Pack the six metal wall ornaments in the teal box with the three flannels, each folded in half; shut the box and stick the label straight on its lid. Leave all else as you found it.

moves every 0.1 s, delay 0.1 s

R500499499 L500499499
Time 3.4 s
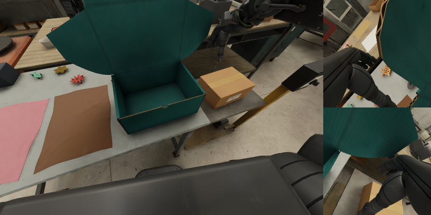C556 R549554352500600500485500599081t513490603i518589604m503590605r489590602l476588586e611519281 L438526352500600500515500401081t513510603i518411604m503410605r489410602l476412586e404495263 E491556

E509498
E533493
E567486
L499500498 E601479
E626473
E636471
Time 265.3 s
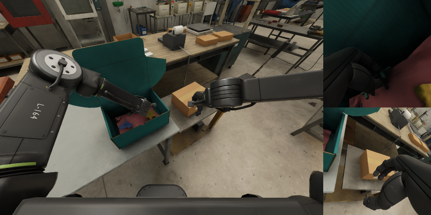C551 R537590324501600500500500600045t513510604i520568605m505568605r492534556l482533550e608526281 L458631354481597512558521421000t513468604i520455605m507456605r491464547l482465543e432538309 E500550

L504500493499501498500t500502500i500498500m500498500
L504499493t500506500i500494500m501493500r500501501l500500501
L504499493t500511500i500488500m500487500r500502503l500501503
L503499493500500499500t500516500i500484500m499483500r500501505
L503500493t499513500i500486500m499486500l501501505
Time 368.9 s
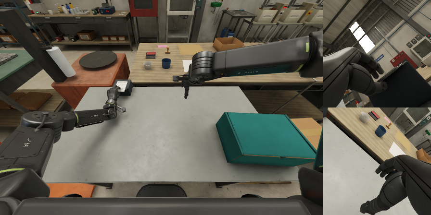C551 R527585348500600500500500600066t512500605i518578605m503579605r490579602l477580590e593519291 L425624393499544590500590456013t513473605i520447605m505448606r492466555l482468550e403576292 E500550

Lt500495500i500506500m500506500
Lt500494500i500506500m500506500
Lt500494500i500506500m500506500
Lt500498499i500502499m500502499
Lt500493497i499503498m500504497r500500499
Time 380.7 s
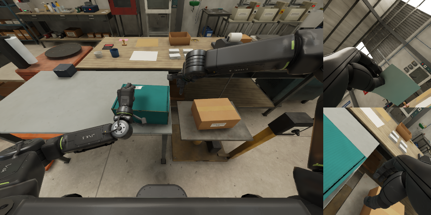C551 R520585352500600501495499600036t513514605i518560605m503563605r490563602l477564592e588519295 L466582348499531595498595469000t513465604i519455605m505456605r491464547l482466543e393589273 E500550

R462499520504491501500t500505500i500497500m500495500r500495500l500495500 L509508510501503503500e508509501
R462500520504491501500t500504500m500497500 L509508510500503503500e507507502
R462501519504491501500t500504499i500497500 L509508509500503503500
R462503519504490501500t501517495i499491498m500495498 L508509509500502503500
R462505518504490501500t500504499i500498500m500498499 L507510507500502502500
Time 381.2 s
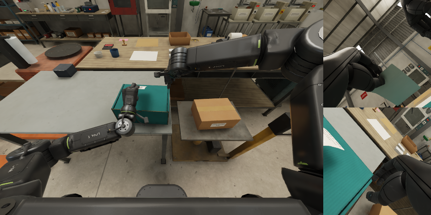C551 R504585361499600506482494598016t513526604i518553605m503555605r490556602l477558592e574521302 L470586353502531595492595470000t513465604i519455605m505456605r491464547l482466543e397593274 E500550

R462507517505489501500t500497501i500502500m500501500 L505511506
R463508516505489501500m500502501 L505511504
R465509514505490502500 L504511503
R469508512504491502500 L504510503
R476507509504493502500 L502508502
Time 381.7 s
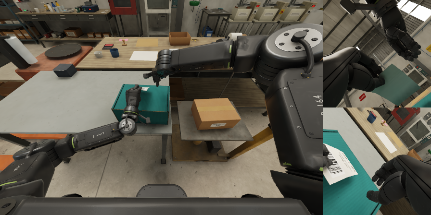C551 R491588368497599510469489595020t513523604i518555605m503556605r490556602l477558592e566526306 L471590355503531595491595470000t513465604i519455605m505456605r491464547l482466543e399594274 E500550

R483505506503495501500 L502505501
hold
R496500501
L501500499
hold
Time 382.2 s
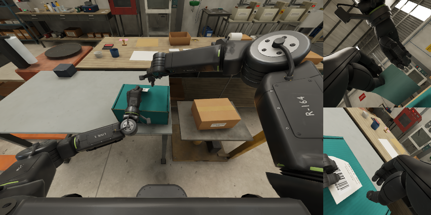C551 R485590370495599513464486592020t513523605i518555605m503556605r490556602l477558592e561529308 L472591355503531595491595470000t513465604i519455605m505456605r491464547l482466543e400595274 E500550

hold
L501501499
L501503499
L501505499500500501500
L501507498
L501508498
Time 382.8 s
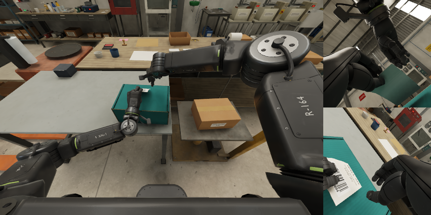C551 R485590370495599513464486592020t513523605i518555605m503556605r490556602l477558592e560529308 L472593356503531595491595470000t513465604i519455605m505456605r491464547l482466543e400596274 E500550

L501508497499500501500
L501508496
L501508495497500500500
L500508494497500500500
L500508494496500500500
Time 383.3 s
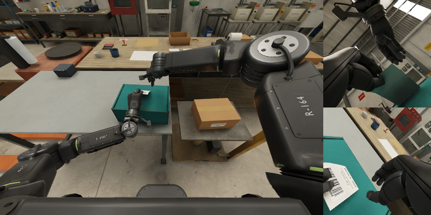C551 R485590370495599513464486592020t513523605i518555605m503556605r490556602l477558592e560529308 L472597354503533594490594467000t513465604i519455605m505456605r491464547l482466543e400597273 E500550

L500508495495500501500
L501508495495500501500
L501508496494500500500
L501508495494500500500
L500508496493500500500e498497501
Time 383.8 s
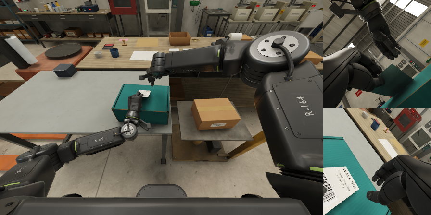C551 R485590370495599513464486592020t513523605i518555605m503556605r490556602l477558592e560529308 L472600353502539592490592462000t513465604i519455605m505456605r491464547l482466543e399597272 E500550

L500508496493500501500
L500508497493500501500
L501507497494500501500
L501506497495500500500
L501505497496500500500
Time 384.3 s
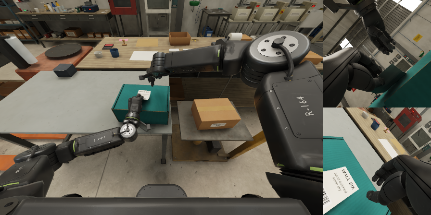C551 R485590370495599513464486592020t513523605i518555605m503556605r490556602l477558592e560529308 L472603352502547588489588454000t513465604i519455605m505456605r491464547l482466543e399596272 E500550

L501503498497500500500
hold
hold
hold
hold
R499502500499500500500t500501500i500501500r500497500l500498500
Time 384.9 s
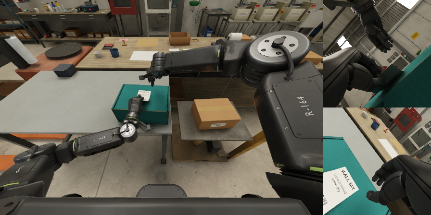C551 R485590370495599513464486592020t513523605i518555605m503556605r490556602l477558592e560529308 L472605352502550587489586451000t513465604i519455605m505456605r491464547l482466543e399596272 E500550

R495505500498501499500t501511497i500496499m500497499
R491510501496502499500t500503500i500499500m500498500
R487514502495503498500t500508498i500497499m500498499
R485516503495504498500t502518493i500491497m500495498
R484517503495504498500t500499500i500501500m500500501
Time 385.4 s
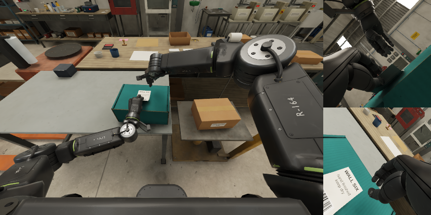C551 R482593371497600509466490594010t513530603i518553604m503553605r490553602l476556592e557531308 L472605352502550587489586451000t513465604i519456605m505456605r491464547l482466543e399596272 E500550

R483517503495504498500t501506498i500497500m500498500
R484516503494504498500t499487504i500504502m500502501
R485516503495503499500
R487515502496503499500
R491514501e485518501
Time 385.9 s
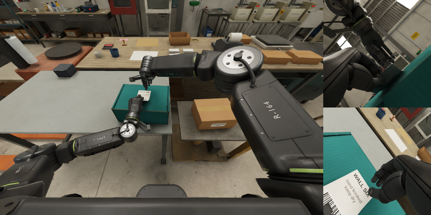C551 R475601372500600501471499596014t513527604i518553605m503553605r490553602l476556592e545538310 L472605351502550587489586451000t513465604i519456605m505456605r491464547l482466543e399596272 E500550

R494512500e491518501
R495512500e494519501
R496511500e495518501
R497510500e495516501
R498508499e496514501
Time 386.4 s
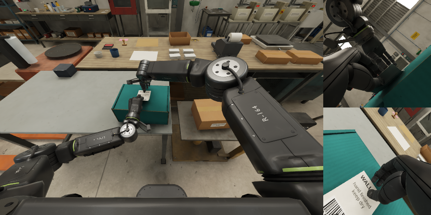C551 R473605373500600500472500596015t513526604i518553605m503553605r490553602l476556592e542543310 L472605351502550587489586451000t513465604i519456605m505456605r491464547l482466543e399596272 E500550

R499506499e499512500
R500505498e499513501
R501504499e500513501
Re502511500
R502502499
